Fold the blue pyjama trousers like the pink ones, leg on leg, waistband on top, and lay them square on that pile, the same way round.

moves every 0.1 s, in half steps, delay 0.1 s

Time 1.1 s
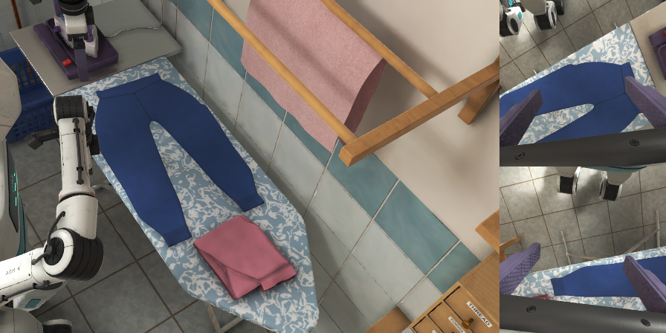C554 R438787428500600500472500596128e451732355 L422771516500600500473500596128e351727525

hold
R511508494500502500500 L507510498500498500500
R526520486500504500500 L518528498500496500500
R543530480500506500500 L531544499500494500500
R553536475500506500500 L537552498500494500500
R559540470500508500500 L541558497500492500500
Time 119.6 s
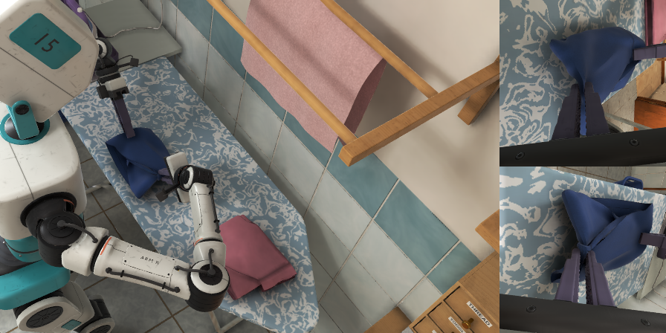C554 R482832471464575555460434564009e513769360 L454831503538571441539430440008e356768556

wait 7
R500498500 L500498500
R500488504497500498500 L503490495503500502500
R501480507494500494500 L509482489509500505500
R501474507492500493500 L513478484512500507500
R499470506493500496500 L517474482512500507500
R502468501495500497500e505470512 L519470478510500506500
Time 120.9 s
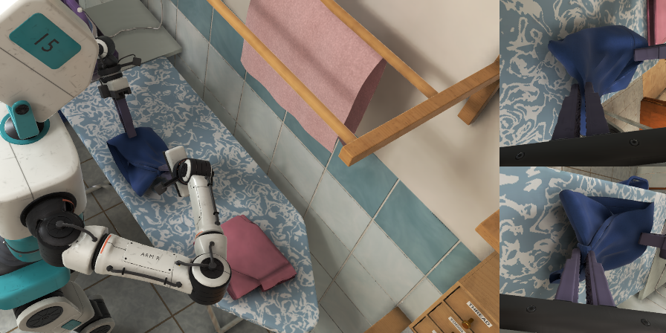C554 R481827473467579552457439567009e514765364 L456827500535577446541436435008e362766558

R507468495497500498500 L522470473507500504500e542480507
R515468485497498498500 L526468471505498503500e545480505
R524468477 L528468470503498502500
R532472472 L530472466
R534478468500498500500 L531476465502498501500
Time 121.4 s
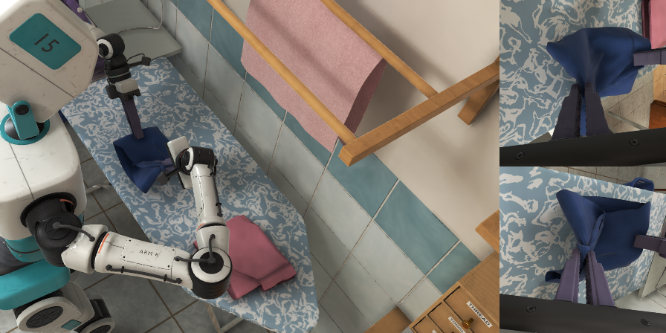C554 R486818469468581549456442568009e513760360 L463819493533581451544441432008e375762559

R534484468 L533482466
R534488468 L533488466500498500500
R534492468500498500500 L533492466
R534494468 L534492464
R534494468498498499500 L533494466498498499500
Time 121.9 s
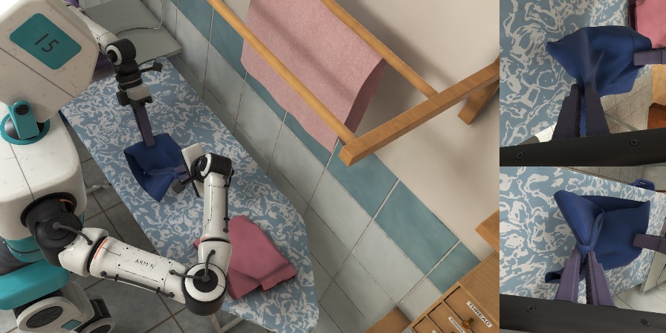C554 R495815460468581549455442567009e511760352 L472815483532581452545442432008e390760557

R531496469 L531496469
R530498471 L527496472500498500500
R527498472499498502500 L526496473e539488487
R525498475 L523498476
R521500479 L520500481
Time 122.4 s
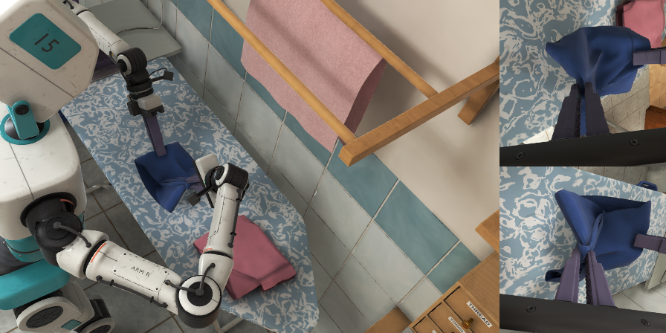C554 R504814452467581548454442567009e509761347 L481814475533581452546442433008e401758554

R511500488 L511500488
hold
R500500500
hold
hold
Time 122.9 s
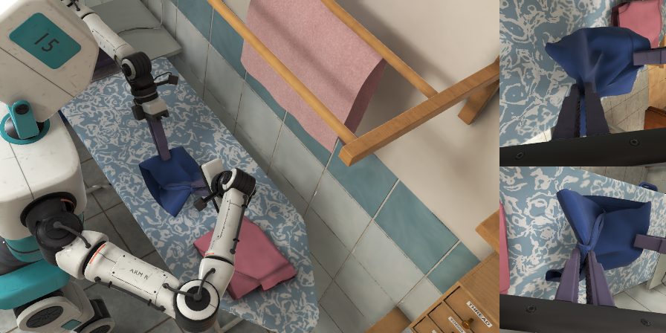C554 R506814450467582547454442567009e508761346 L483814473533581452546441433008e403758554

hold
hold
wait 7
R507498492 L507498492500498500500
R514496483 L513498484
R519496478 L518498480
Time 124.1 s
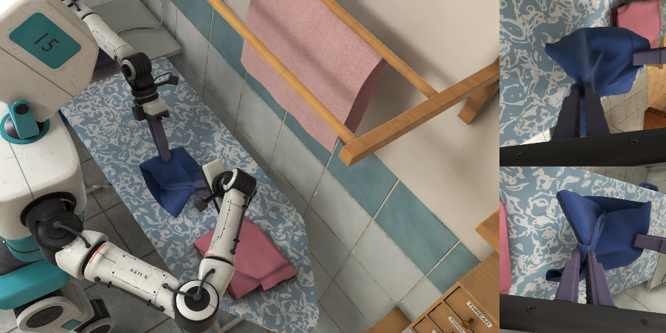C554 R507813448467582547454442567009e508761345 L484814471534581452547441434008e405758553

R521498479500498500500 L520496477
R522498478 L521496475
R524496474 L524496474500498500500
R526496471 L525496472
R527498472 L526498471
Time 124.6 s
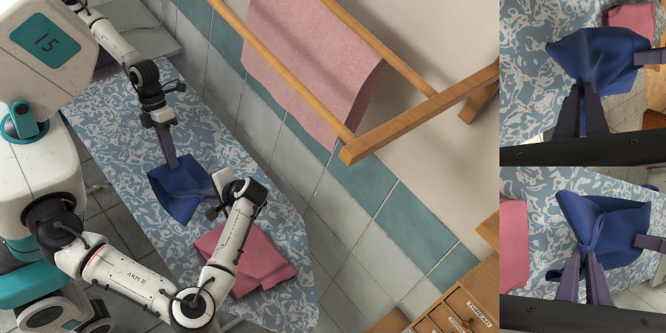C554 R514812442466582547453442567009e506761341 L490813464534581452547442434008e413757548

R528498470500498500500 L526498469501498498500
R529498468 L529498468
R530498466 L528498465
R531498465e492492489 L531498465e521500487
R531498465501498498500 L531498465500498500500e535490469
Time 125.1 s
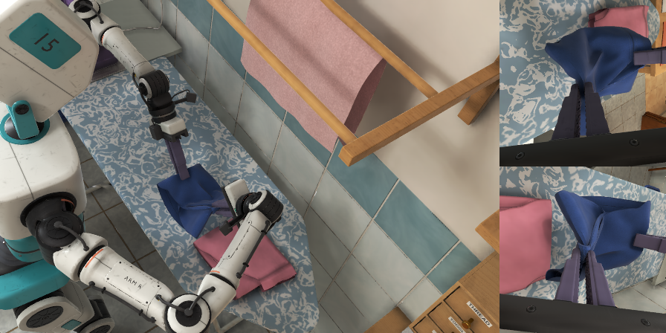C554 R522812433466581547453442566009e504761338 L498813455535581453547441434008e423757542

R534498464 L532498463
R534500464 L533498461
R535502462 L533500461500498500500
R535500462500498500500 L535498462
R536500460 L536498460
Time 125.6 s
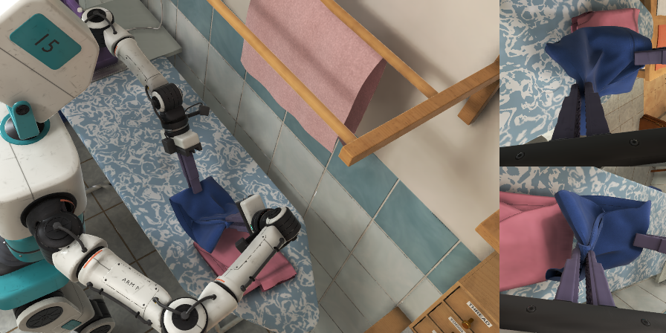C554 R532812423466581547451442565009e503761336 L508812445534582454549442435008e434755531

R537502459 L537502459501498498500
R537502459498498499500 L538502457
R537502459 L536502456498498499500
R536504460 L535504458498498499500
R533506466500498500500 L532504463
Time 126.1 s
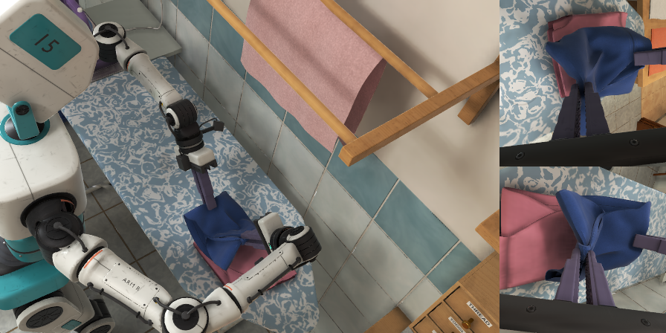C554 R542813411465581547451442565009e504762337 L518813433535582454550442435008e443756519

R529508468 L528506470
R525516475 L523516476
R521524479 L517526482499498497500
R516534484502500501500 L512534491497498496500
R515540490 L510538499494500494500
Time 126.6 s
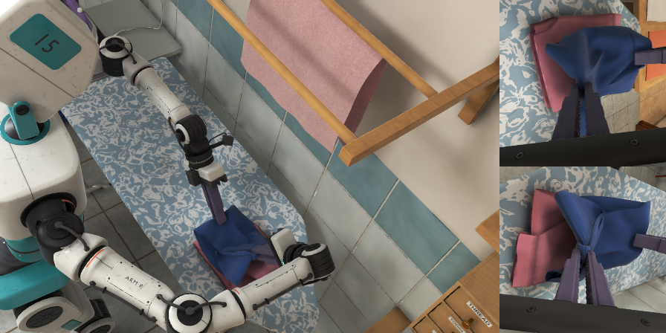C554 R548818404464581547450441564009e505764340 L524819427537581454549441436008e446760511

R515540494503500502500 L506540506492500493500
R514538496507500504500e509510517 L501536510490500492500
R513534498509500505500 L499532513489500491500
R512530500507500504500 L499532513489500491500
R512528500504500505500 L502530513489500491500
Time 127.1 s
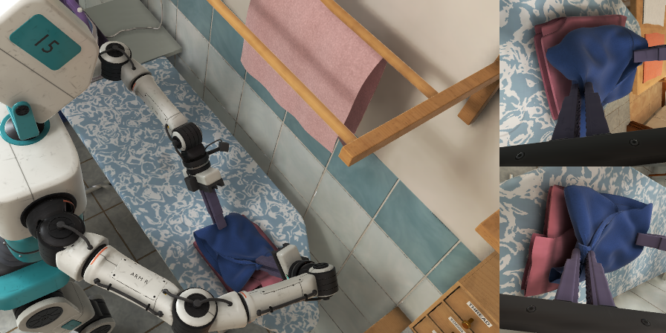C554 R552828403461576551453436560009e508768345 L524829429542573447545432442008e443770518

R513526498504500505500 L503526511489500491500
R511524497505500503500 L503524511490500494500
R510520499503500502500 L500520509491500495500
R504512500502500501500 L499514506
R503508499
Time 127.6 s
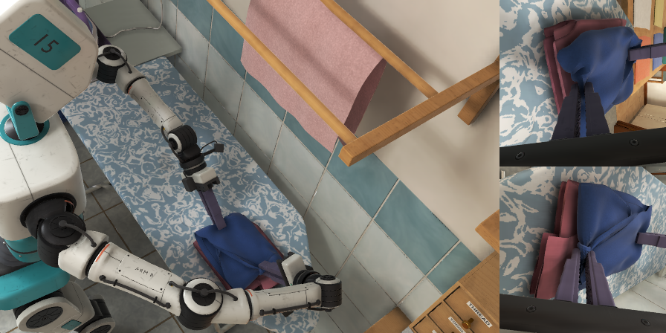C554 R554833403458573554455431557010e510771351 L525833432546566441540425448008e439777522

hold
hold
hold
R503502499497502501510 L504500497500500500505
R500498500496502500508 L505494496500500500509
R500496500 L504492497501500503500
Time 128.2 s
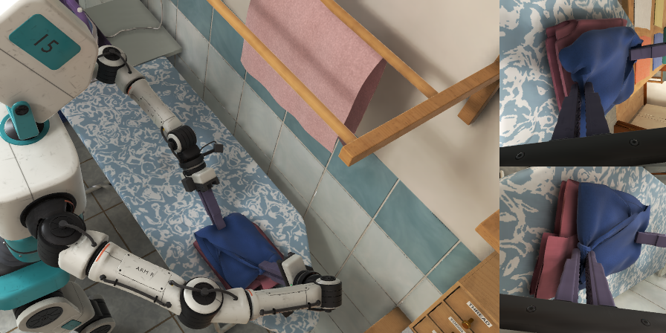C554 R554833403458573554455432558010e510771351 L525833431546566441540425448008e439777522

R500496500498502499514 L501492498501500503515
R499496502 L501496498
R498494503500500500510 L501496498500500500506
R499494502 L501494498
R499494502500500500506 L501494498500500500505
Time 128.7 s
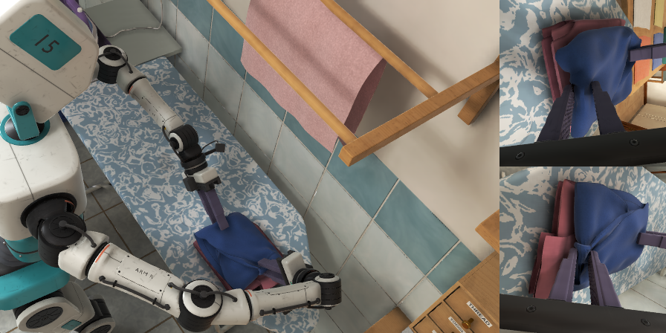C554 R554832404459574554455432559030e510770350 L525832431546566441541425448029e440776521

L501494498
R500496500500500500504 L500494500500500500504
R501496498
R503496499500500500504 L498496503500500500504
R504498497 L498496503
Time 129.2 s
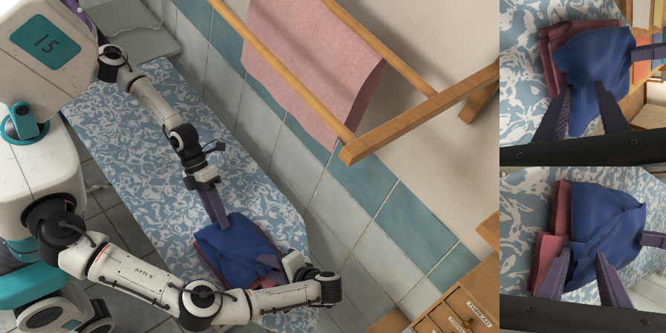C554 R554831403459574554455433559042e510770350 L525831431546566441541425448042e440776522

R503498495500500500503 L497496505500500500503
R504498493 L496498507
R507498492 L495498509
R508498490 L491498511
R509498489 L489500512e492490514
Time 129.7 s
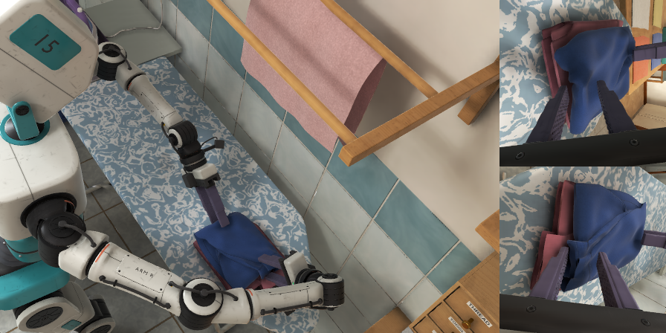C554 R555830402459574554455432559045e510770351 L524830433546566441541425448045e439775524

R510498487 L489500512
R510500487 L490498513
R510498487 L491496511
R510496487 L492496514
R509494489 L490494513
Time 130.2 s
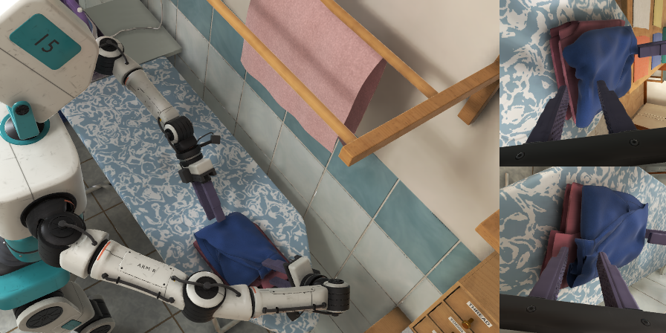C554 R558829398459574554456432559045e512770356 L521829436546566441541425448045e436773528

R509492489498500499500 L490492510
R509488489497500498500 L491488511
R508486490495500497500 L491484511
R508484490493500496500 L492482510
R508480490492500493500 L493480508
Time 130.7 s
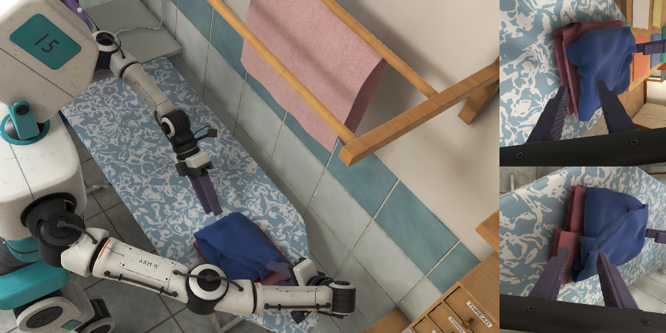C554 R560826395460576552454435561045e512768358 L519826440546566441541425448045e434771531

R506476494490500492500 L494476506
R503476495490500492500 L494474506
R502478497490500492500 L497474505
R501480498492500493500 L498478503
R501484498493500496500 L498482503
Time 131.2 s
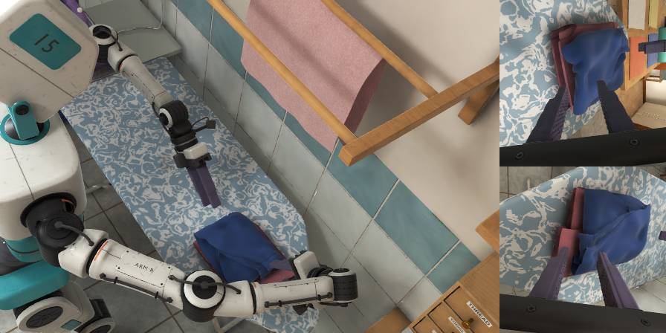C554 R562820394466583545450444566045e510763351 L518819441546566441541425448045e433768533

R501486498493500496500 L499486502
R500490500 L500490500
R500494500498500499500 L498494499
hold
hold
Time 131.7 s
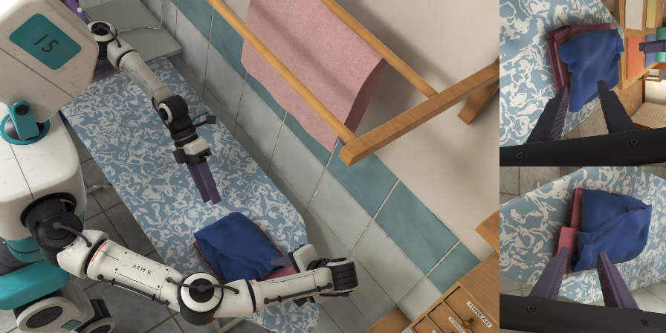C554 R562817394468585541449448568045e510761350 L517816442546567441541425448045e432767533

hold
R498502499502504501500 L505504503
R497504498505508503504 L509506505499498497503
R497506498509510505500 L510508506499496497500
R496506500510512503506e489502478 L510510506498496499504e500502500
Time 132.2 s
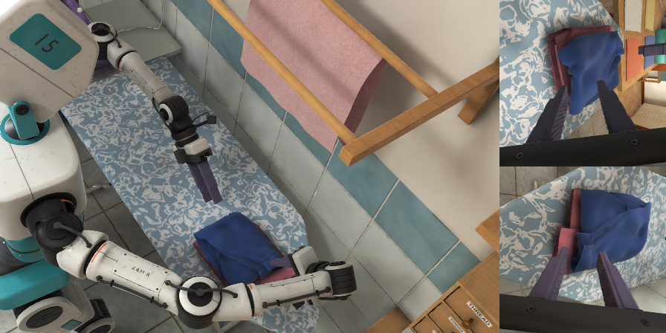C554 R561818393468583546453445569045e509762347 L519817442547566441541425448045e432767533

R494506499509514505500 L512512507498496499500e501506498
R494506499510514506503 L513512505498496499500
R496510500512516507500 L515512506498496499500
R497510501513516505503 L517514507499496497503
R495510502511514504500 L515516506499496497500
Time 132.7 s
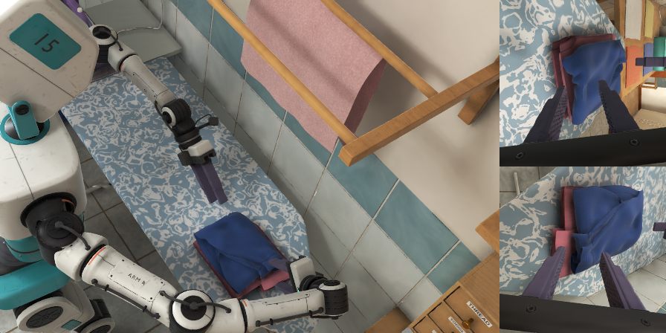C554 R560820393472576558466435568057e505764340 L523821444550564442542423451052e433770533

R495510502510514506503 L513516505498496499500
R496512503513514505500 L516516504498494499500
R498514503513512505500 L516518504
R499512506511512504500 L513518501498496499500
R498512508511512504505 L513516501498496499503
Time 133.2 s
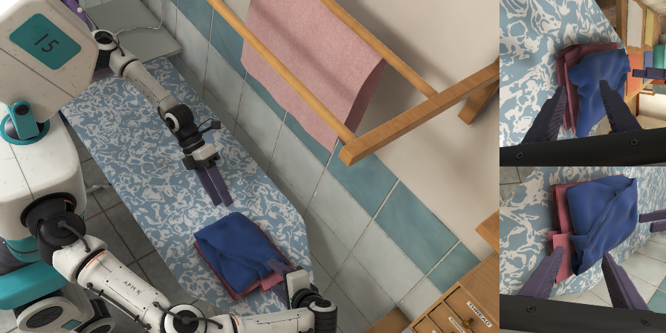C554 R559824394476568569478427564060e502767334 L527826445553563443543422454052e433773531

R498512508511510504500 L513516498501496498500
R499514506511510501500 L513516498501496498504
R498512508509508500500 L511516497
R498510508508506502503 L509514496498498499500
R499510506508506502500 L509512496
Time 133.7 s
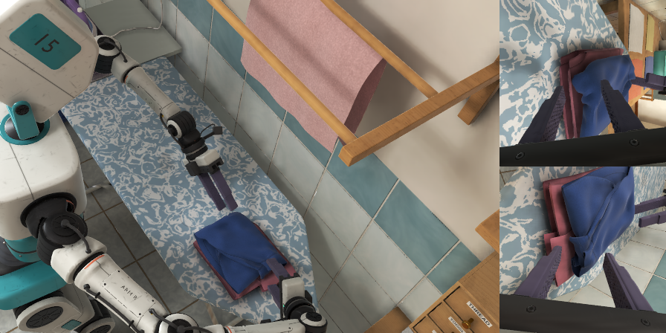C554 R558827397481561577485421559068e499770331 L530830444555562444543422456056e435776529

R499508506506506501500 L508510498500498500500
R500506504 L504506497
hold
R500500500
hold
hold
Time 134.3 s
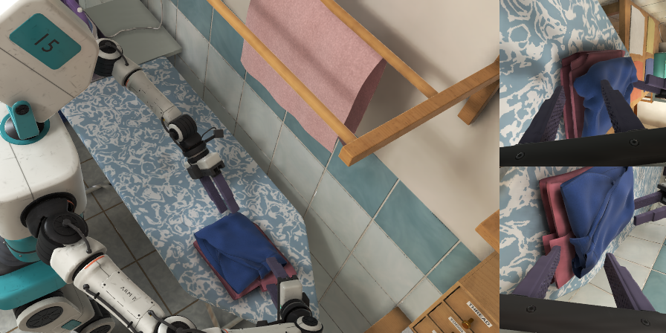C554 R558828397483558579487419557068e498770330 L531831444556562445544422456056e436776528

R500500500502500501500 L499500497500502500500
R501500503 L500502496500504500500
R499500506 L504502489
R499500506499500502500 L508502486
R499500506 L510502483
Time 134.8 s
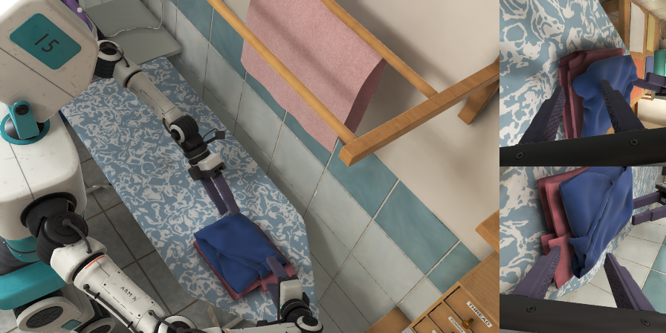C554 R558828398482558579488419557068e499771331 L532832442555562444543422455056e437777526

R500500509 L513500484
R499500511 L512496486
R499500511 L511494488500500500491
R500500509 L509496489
R500500512 L508500490500500500481
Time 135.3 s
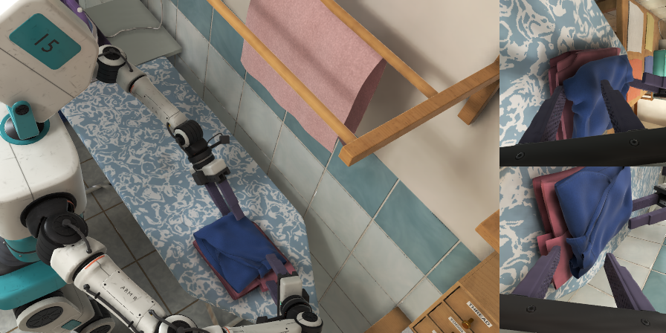C554 R558828400482558579488419557068e499771331 L534831438554562444543422455056e439777522

R500500512 L507504492
R500502512 L506508494498500499470
R501502510 L504508493
R501500507 L503508495500500500460
R499498506 L502506497
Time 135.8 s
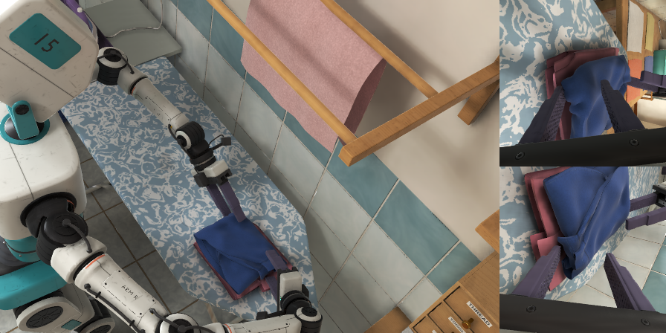C554 R558828403482558579488419557068e499771332 L536831437554562444543422455055e440778520

R501500507 L500508500500500500460
R501500507 L499504502498500499490
R500500509 L498504503498500499492
R500500509 L499502502500500500492
R500502509 L499502502500500500490
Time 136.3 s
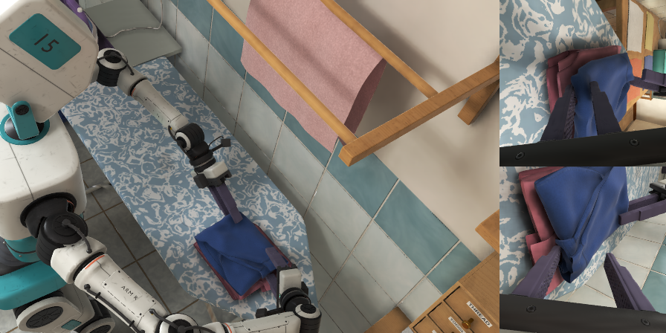C554 R558828405482558579488419557068e499771332 L535832437554562443543421456024e440778521

R500502504 L500504500500500500490
R500500504 L500502500500500500495
R500500504 L500500500500500500493
L500500500500500500493
L502500501500500500493
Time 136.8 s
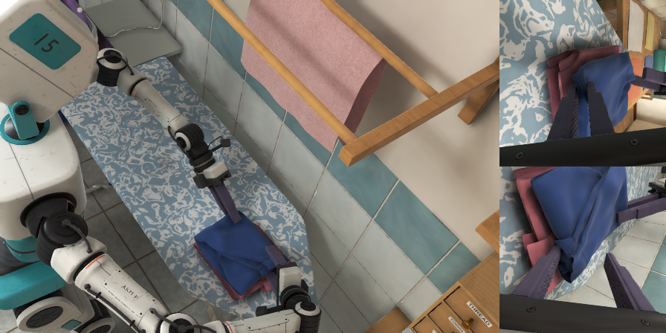C554 R558828406482558579488419557068e500771332 L535833437555562443543421456008e440779521

hold
L500500500
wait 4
L502496501
R501502498 L502492501502502501500
R502502497 L503488504
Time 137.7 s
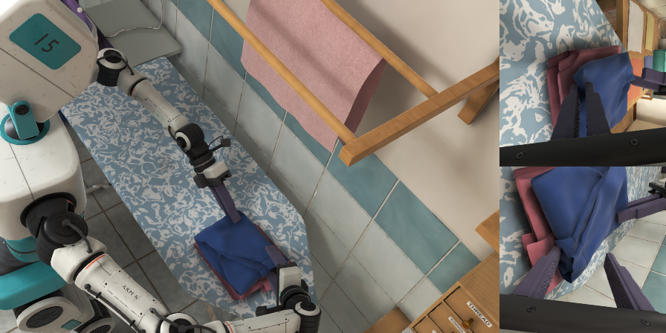C554 R558828406482558579488419557068e500771332 L535832437554562443543421455009e440778521

R503502495 L504486505500504500500
R504502493 L504484505500504500500
R504504493 L504486505500504500500
R504504493 L506484506500506500500
R505504491 L508486507500506500500
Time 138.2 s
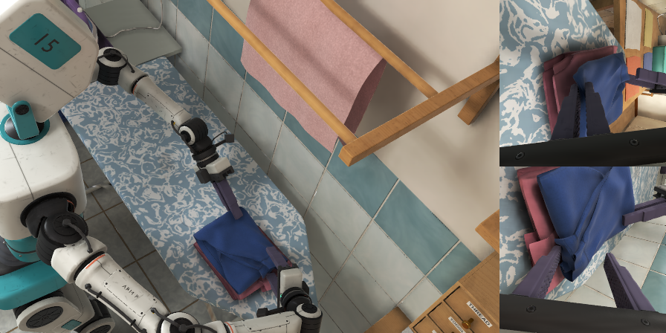C554 R558828405482557580488418556068e500771333 L536828439552562441541422453009e440778521

R505504491498500499500 L506488506500506500500
R503506490 L506488506500506500500
R503506490 L505488507500506500500
R503506490 L505488507500506500500
R504506493 L504492505500504500500
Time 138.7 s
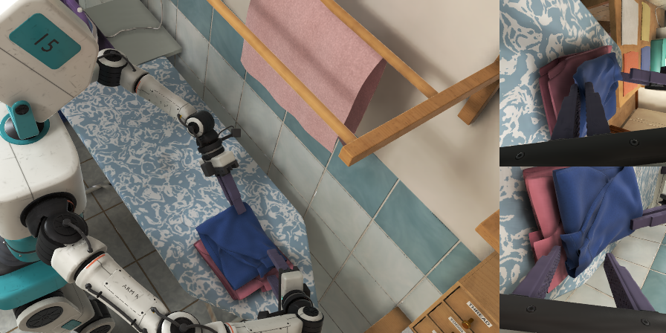C554 R559828403482557580487418556067e500772333 L538825441548562439539422451009e441778520

L505494503500504500500
R503504495
L502500501
hold
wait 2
R500504496497500498497
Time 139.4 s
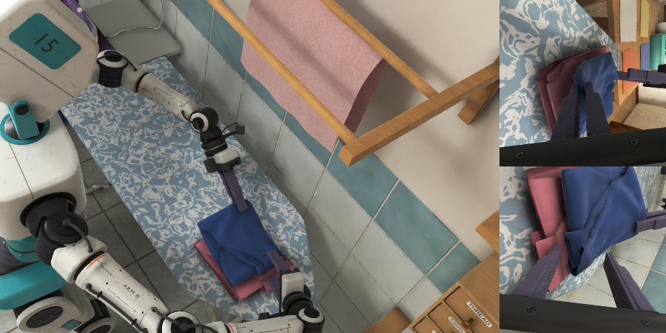C554 R559828403482557580487418556068e500772333 L539823441547562437537422450009e441778519

R497506496497498498489
R495508497498496499500
R491508500497494501482
R488510505497492501500
R490504510500492500492
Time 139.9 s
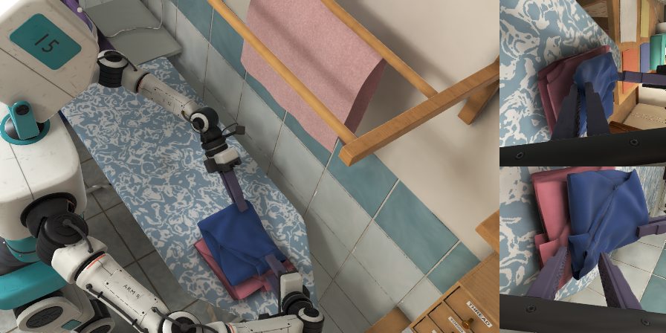C554 R558830403479559578484419557049e501772334 L539824441547562437537422450009e441778519

R490508510500492500500
R495508509500494500492
R494508510500496500500
R495506509500498500491
R494508506
